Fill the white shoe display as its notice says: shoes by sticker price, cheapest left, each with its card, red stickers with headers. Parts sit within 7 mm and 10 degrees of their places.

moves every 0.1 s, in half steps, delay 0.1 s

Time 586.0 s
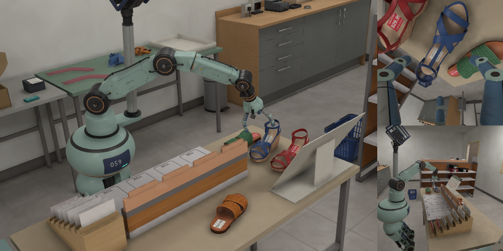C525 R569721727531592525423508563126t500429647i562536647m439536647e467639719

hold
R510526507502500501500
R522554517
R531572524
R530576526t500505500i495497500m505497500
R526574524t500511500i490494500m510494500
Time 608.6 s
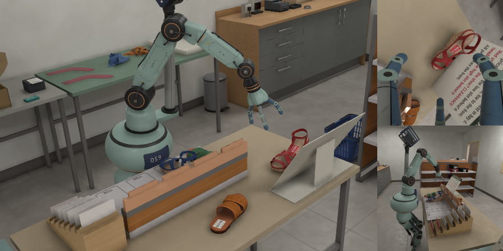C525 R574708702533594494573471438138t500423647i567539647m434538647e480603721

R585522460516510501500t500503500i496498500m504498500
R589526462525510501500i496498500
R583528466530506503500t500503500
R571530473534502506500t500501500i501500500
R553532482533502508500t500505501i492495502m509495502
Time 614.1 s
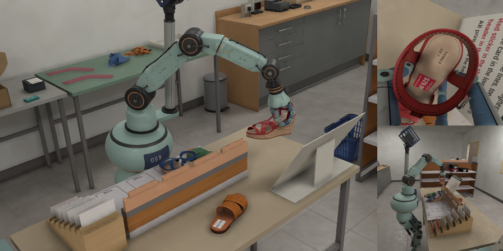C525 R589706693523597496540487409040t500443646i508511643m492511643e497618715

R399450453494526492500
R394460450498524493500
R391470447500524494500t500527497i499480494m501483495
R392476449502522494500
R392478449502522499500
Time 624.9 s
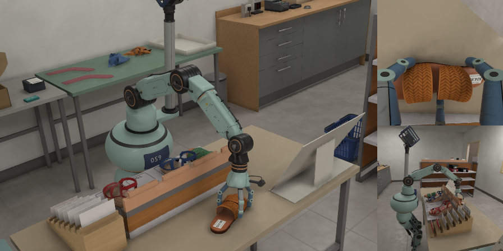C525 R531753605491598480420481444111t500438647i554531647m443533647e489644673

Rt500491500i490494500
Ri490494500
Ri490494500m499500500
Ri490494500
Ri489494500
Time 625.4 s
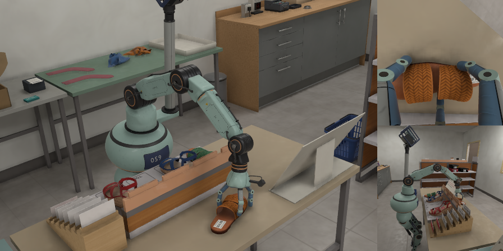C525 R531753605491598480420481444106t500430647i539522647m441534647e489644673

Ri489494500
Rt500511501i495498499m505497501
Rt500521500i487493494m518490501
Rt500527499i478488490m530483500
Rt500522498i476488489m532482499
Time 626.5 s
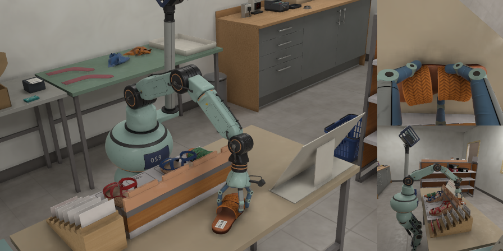C525 R531753605491598480420481444078t500450647i524505643m443535647e489644673

Rt500511499i480508494
R498496499i480509494
R498470499t500510499m530478499
R496438501499500496500t500509499i480509494
R487406502499500489500
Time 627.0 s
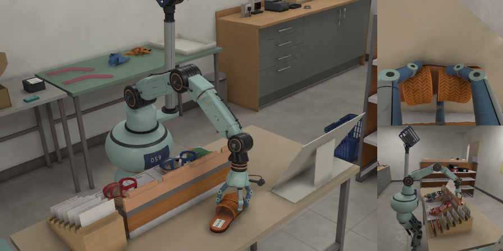C525 R530751605491598480420481444078t500451647i522509643m440535647e488643673

R476386503498498485500t500508499i482509494
R470378504497496480500t500507499
R465380506498496479500m534480499
R460382509499496483500t499506499
R457388512500494485500t499506499
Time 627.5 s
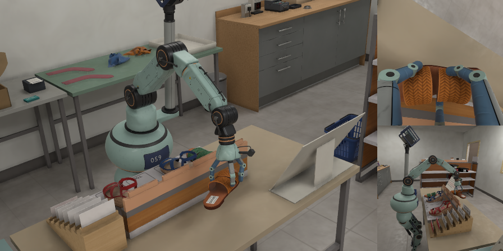C525 R525721606507597477419492442078t500452647i521510643m438534646e475619682

R448400522499490489500i483508495
R435422535497486497500t499506500m534480500
R420450551493478502500t499506500i484508495
R409478567489472507500t499506500
R405496574490470512500t499505499m535480499
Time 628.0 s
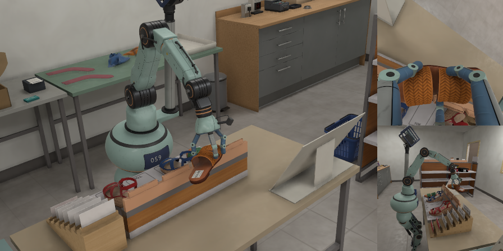C525 R509698615517595475426496433078t500452647i521510644m438535646e458601698

R405504576494470515500t499505499
R403510576494470515500t499505499m535481499
R405512574494470515500t499505499i484507495
R405518576493468517500t499505499
R405526574495466517500t499505499i485507495
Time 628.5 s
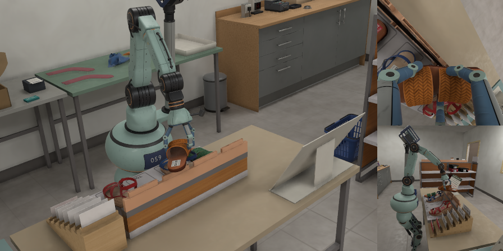C525 R482699635515595471450482416078t500452647i521510644m439536646e445591719

R411540568497464516500t499505500
R417554561498464514500t499505500i484507495
R430562548502466513500t499505500
R441566537505466510500t499505499
R456566522506468508500t499505499
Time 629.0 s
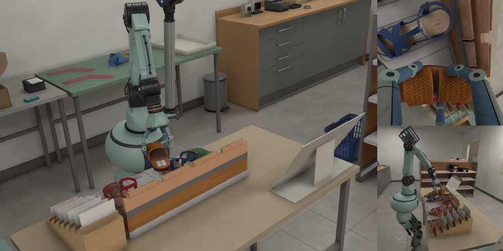C525 R458713654513595473486475404078t500452647i521510644m439536646e440589727

R467562513507470506500t499505499
R475562507505470504500t499505500
R484560499503470503500t499505500
R488558497501474502500t499505500
R493558496502478501500t499505500
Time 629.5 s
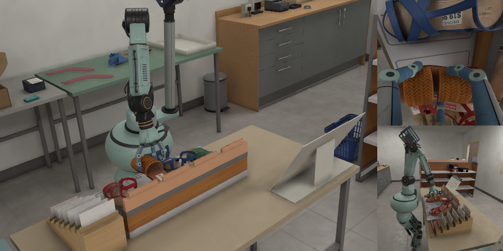C525 R451728657516597481511479403079t500452647i521510644m439536646e442592712

R495548496500486500500t498505499
R499534498t498505499
R500516500498498501500t498505499
Rt499505500
Rt499505500
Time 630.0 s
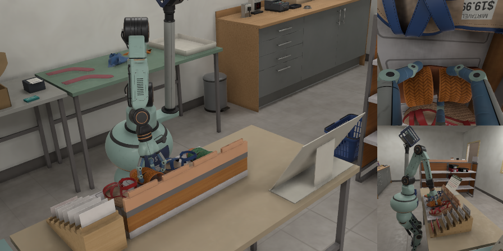C525 R450740656517597483522479405078t500453647i521510644m439536646e442598697

R500500500t498505500
R500500500t498505499
Rt498505499
Rt498505499
Rt498504500
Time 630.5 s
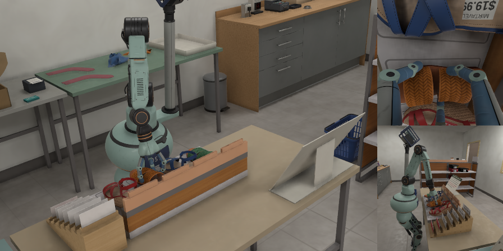C525 R450740656517597483522479405078t500453647i522510644m439536646e442598697

R500502500t498504500
R498512499t498505500
R498524501501500498500t498505499m535481499
R498524501t498505499
R498520501499502498500t499503499i489502496m526485501
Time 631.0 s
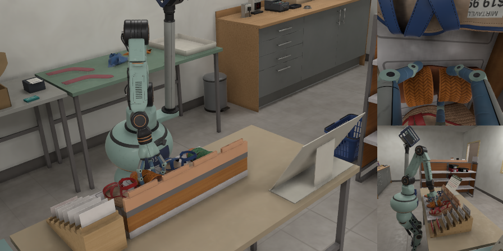C525 R450743656518597483522479405079t500453647i522510644m440536646e442600694

R499510502t500501500i496501499m508495502
R499502502t500499500i501501500m499500500
Rt500497500i502503500m497501500
Rt500495500i504504500m495502500
Rt500482500i528519502m489505500
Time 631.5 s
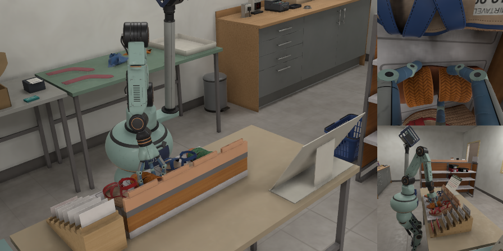C525 R449745656518597482521479405084t500450647i524511644m437538646e442601691

Rt500473499i549531499m492503500
Rt500477499i540525500
Rt500488500i521513499
Rt500495500
hold
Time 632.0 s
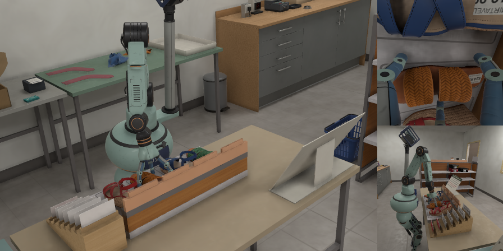C525 R449745656518597482521479405142t500421647i570540646m428541646e442601691

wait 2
Rt500501500m502499500
hold
Rm502499500
hold
R500496500
R497478503
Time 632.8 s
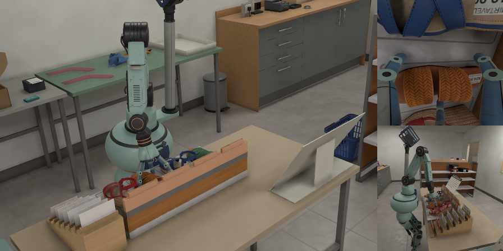C525 R449745656518597482521479405142t500421646i569540647m431540646e442601691

R494458507
R491442510
R487436509502500501500t500506500i495497500m506497500
R471442498501498504500t500512500i490494500m511494500
R454454486500496508500t500511500i490494500m511494500
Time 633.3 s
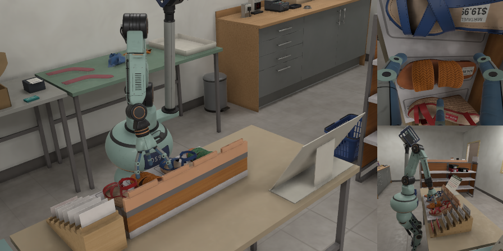C525 R447732658518597482521479405135t500424647i566538647m435538647e440593709

R428466477502492515500t500508500i491495500m510494500
R405472470500490523500t500505500i490495500m510494500
R393478460492490529500t500505500i490495500m510494500
R394482450483488528500t500505500i491495500m510494500
R399486441484484525500t500507500i491494500m510494500
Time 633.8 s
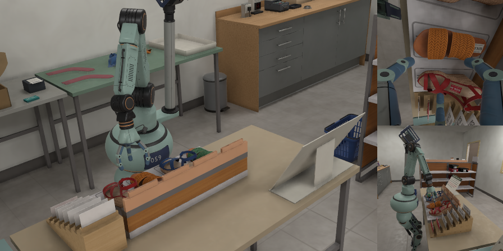C525 R426723651505598480531480407104t500437647i551530647m450529647e437592712

R401488431489482522500t500508500i490494500m510494500
R407490420495482517500t500509500i490494500m510494500
R413492412498482514500t500509500i490494500m510494500
R422494404502482515500t500509500i490494500m510494500
R432496399506484516500t500511500i489494500m510494500
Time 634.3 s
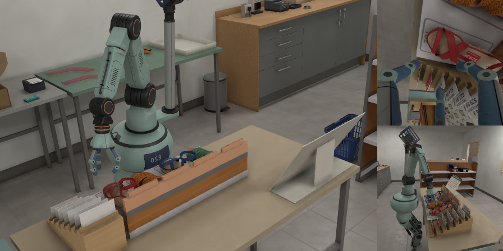C525 R400720631492596472549480416074t500449647i537521647m465520647e430596701

R441500391511486518500t500512500i489494500m510494500
R449506391513488520500t500512500i489494500m510494500
R459512400509492517500t500512500i489493500m511494500
R471516416504494514500t500513500i495497500m505497500
R480522446502494509500t500513500i494497500m505497500
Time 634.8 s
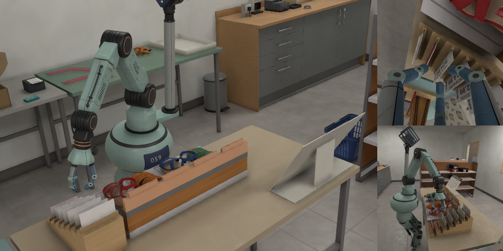C525 R384720604481596480561496421038t500467647i521512647m480512647e422608681

R489524474500496506500t500505499i497498499m502499499
R495514490t500505498i489494496m510494496
Rt500505500i498499500m501499500
Rt500507498i492496496m507496497
Rt500514494i485491491m515491491
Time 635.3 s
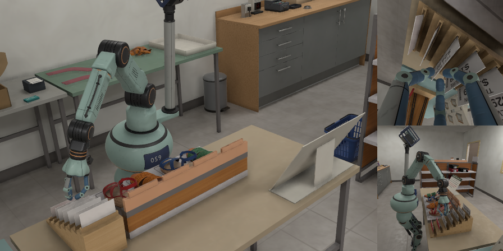C525 R380724596476595481563500423016t500480646i512507645m488507645e421614674

Rt500500501i503502501m497502501
Rm492505504
hold
hold
Ri502501501
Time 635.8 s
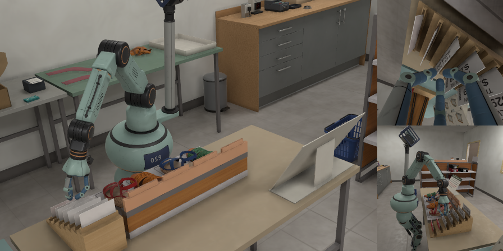C525 R380724596476595481564500423016t500483646i513508646m486508646e421614674

hold
R500502500
hold
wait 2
R502520499
R505538497t500505500i496497500m504498500
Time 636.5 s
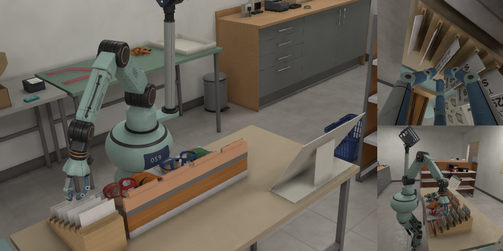C525 R380724596476595481564500423019t500482647i515509647m485509646e421614674

R503538497
R500528500t500506500i495497500m504498500
R500514500t500505500i495497500m504497500
Rt500505500i495497500m504497500
Rt500506500i495497500m504497500
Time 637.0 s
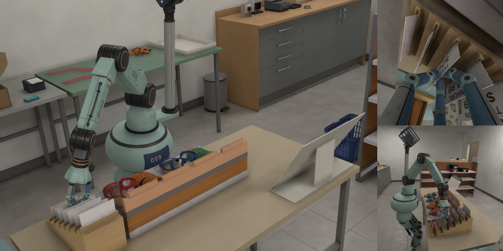C525 R381732595476595481563500423007t500489647i510506647m489506647e420618671

Rt500500499i499500499m505497499
Rt500500499m505497499
R500502500t500509496i491494495m507495496
Rt500515493i484490490m514491490
Rt500519490i478487485m519488485
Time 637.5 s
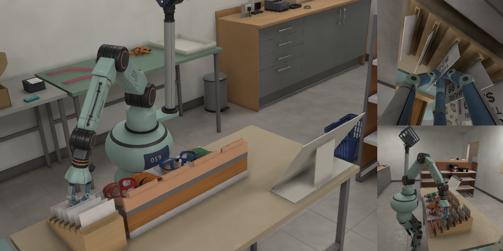C525 R381732595476595481563500423000t500491647i506504646m494504647e420618671

R500486500m519488485
R500460500
R508432502498500499500
R519410506497500497500
R540402512493498494500
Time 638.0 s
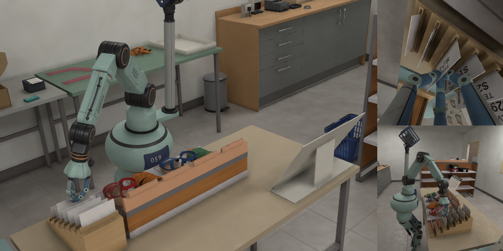C525 R381724596477595480564499423000t500493647i505504646m494504646e421614674

R568408518489496488500
R591426525487496481500
R604446529488496478500
R612462529489496480500
R618472531494498484500
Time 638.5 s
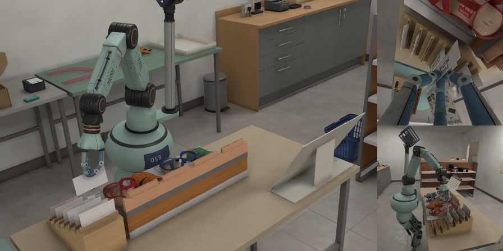C525 R402702601489595470565484425000t500493647i505504646m494504646e430600692

R622482532500498487500
R623490530503498490500
R624496531507500498500
R624498531510502507500
R627502529514502517500
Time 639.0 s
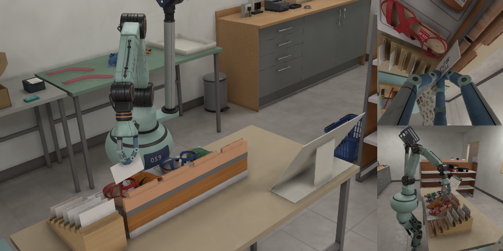C525 R438697610496595470564479426000t500493647i505504646m494504646e442595705

R625504529516504523500
R617510526514504525500
R603518524507502519500
R576524518503502509500
R543524511
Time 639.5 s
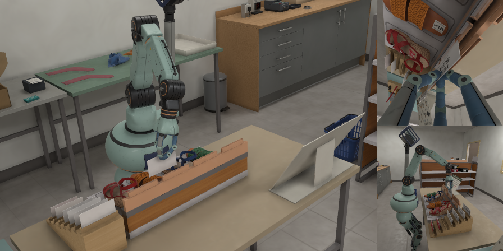C525 R468700618477595480564499423000t500493647i505504646m494504646e454599700

R520518504
hold
hold
R499500502
hold
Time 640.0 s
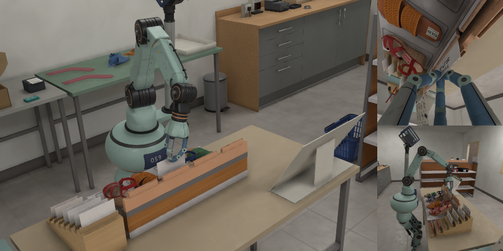C525 R472703619476595481563500423000t500493647i505504646m494504646e455600699

hold
hold
R500508500502498501500
R500518500502498499500
R500526500497500495500
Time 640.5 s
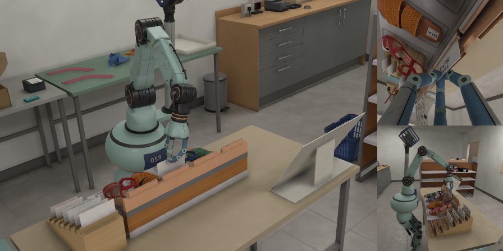C525 R472704619477595481564501423000t500493647i505504646m494504646e455600698

R498530501488500490500
R496532505478500481500
R496532505472500475500
R496528505475500478500
R499520504480500484500
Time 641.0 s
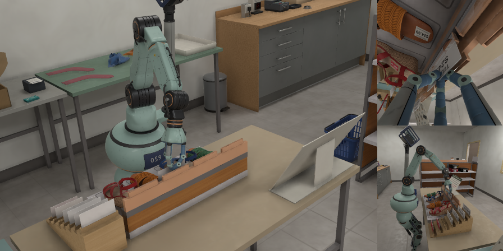C525 R472713619492593464562476425000t500493647i505504646m494505646e452598702

R500510500
R500502500497500497500
hold
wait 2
R500502500t500509496i490493494m510493494
R498502501t500499500i499500500m501500500
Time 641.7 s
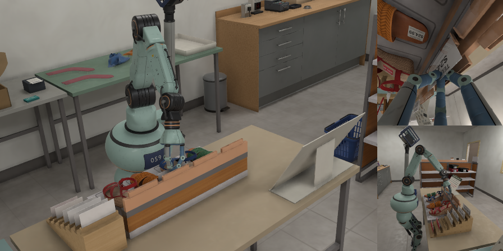C525 R472714619495591460561470426000t500492647i505504646m494505647e451597703

Rt500498500i502501500m498501500
R500500500t500496499i503502499m497502499
Rt500493499i507503499m494503499
Rt500493500i509504500m494502500
Rt500496500i510504501m495501500
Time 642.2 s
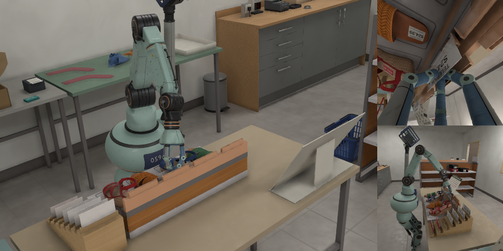C525 R471714620495591459561470426009t500486646i508505645m490508646e451597703

R502496501i510504502
R500476500i509505502
R494456498t500499500i509505502m498500500
R470456489504500501500i502502501
R442468477506498502500i498499500
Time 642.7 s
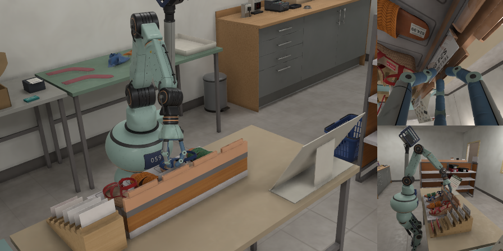C525 R470708619495591460561470426021t500483647i519510647m485509646e450595706

R415482462509498497500i496498500
R397492455512498493500
R387502452509498492500
R381508450504496495500
R383510451501498502500
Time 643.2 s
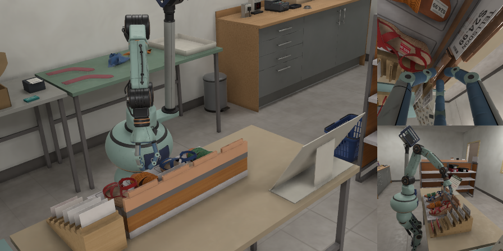C525 R444705608501594467561473425019t500483647i516509647m485509646e443596702

R384512453500500508500
R384516453499500512500
R383520451501500517500
R386522450510502524500
R389526451515504527500
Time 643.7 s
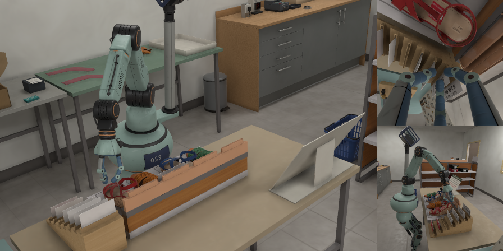C525 R412709595493595469563481425019t500483647i515509647m485509646e433603688

R400532456515502525500
R417536463513502519500
R449532476507502511500
R474528488
R491514495499500504500
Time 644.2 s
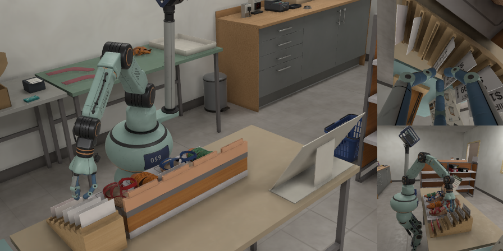C525 R390718586478596481564499423019t500483647i515509647m485509646e425616672

hold
hold
hold
hold
R501520498
R501538498t500505500i495498500m504498500
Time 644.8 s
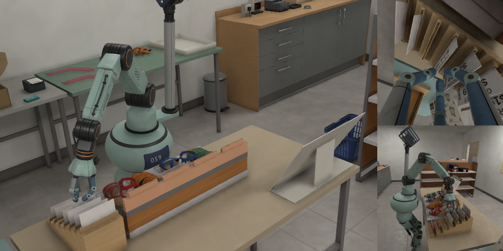C525 R389719586477595480564500423019t500483647i515509647m485509646e424617671

R500538500
R499528502t500505500i495497500m504498500
R500514500t500505500i495497500m504498500
Rt500505500i495497500m504498500
Rt500505500i495497500m504497500
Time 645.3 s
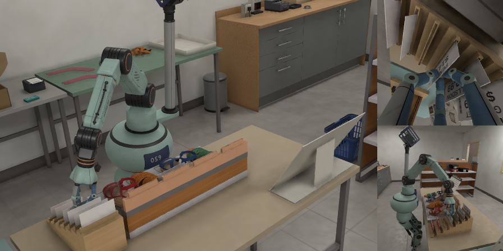C525 R389727586477595480564500423008t500489647i510506647m489506647e424620668

Rt500500499m505497500
Rt500499499i500499499m505497499
Rt500505498i495496497m504497498
Rt500512495i487492492m511493492
Rt500517491i480489486m517490486
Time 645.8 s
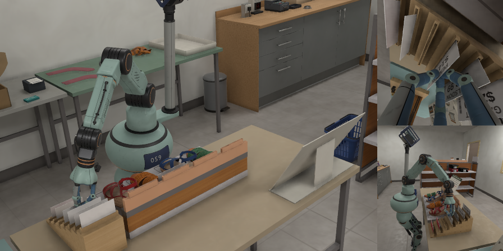C525 R389727586477595480564500423001t500490647i507504647m493504647e424620668

Rt500518490i479487484m519488485
Ri480488485m518489486
hold
hold
R500476500
R504448501
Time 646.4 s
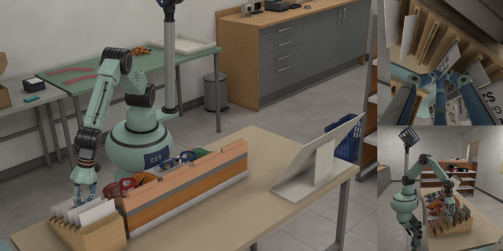C525 R389725586477595480564500423000t500492646i505504646m494504646e424619669

R514426508
R530416519498498499500
R555418533497498497500
R578432546496500493500
R592448554493498489500
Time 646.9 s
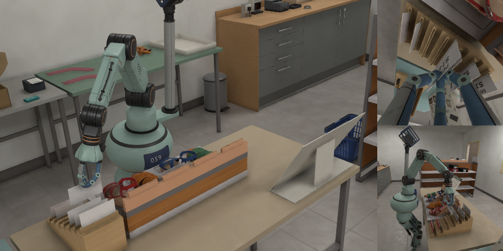C525 R398706591479595478564497424000t500492646i505504646m494504646e428609679

R598462558492498485500
R603470562493498481500
R605478562494496479500
R605484562494496479500
R605488562496496480500
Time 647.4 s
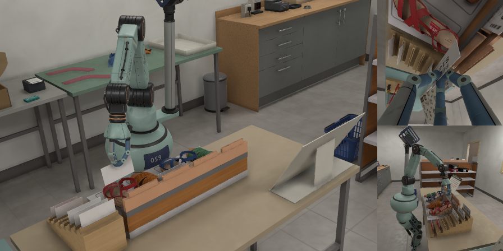C525 R426697607493595470565481426000t500492646i505504646m494504646e437597700

R605492562501498484500
R607496561502498486500
R609498561503498488500
R609500563505498489500
R607500561505498489500
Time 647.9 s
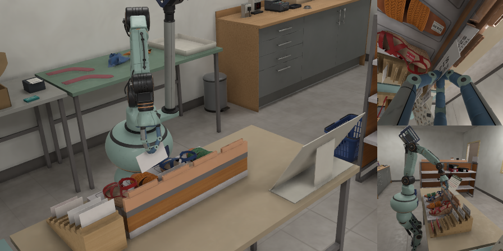C525 R455695624505595469563473427000t500492646i505504646m494504646e442591716

R609502561507498492500
R607502561509498498500
R609504561508500507500
R611504562508502515500
R613506563509502519500
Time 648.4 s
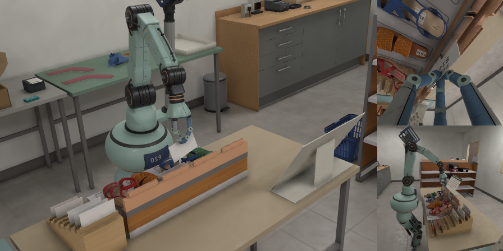C525 R484695641504597475563478426000t500492646i505504646m494504646e444590722

R613508561508502523500
R612510560507502527500
R610512559505502524500
R608514559503502520500
R594518555500502513500
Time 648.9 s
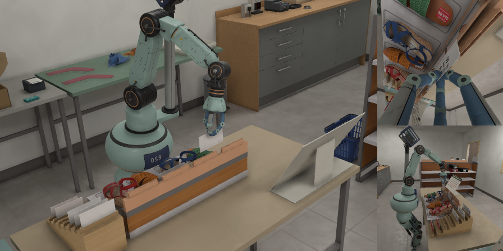C525 R514697658481596480564497424000t500492646i505504646m494504646e460596714

R578522546500502506500
R552524530
R527520514
R511512505
hold
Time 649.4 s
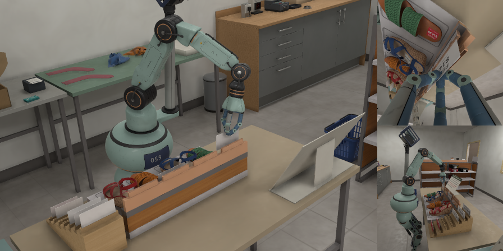C525 R529703667476595480564500423000t500492646i505504646m494504646e475602712

hold
hold
hold
R498508499501500498500
R498518501500500494500
R498526501495500490500
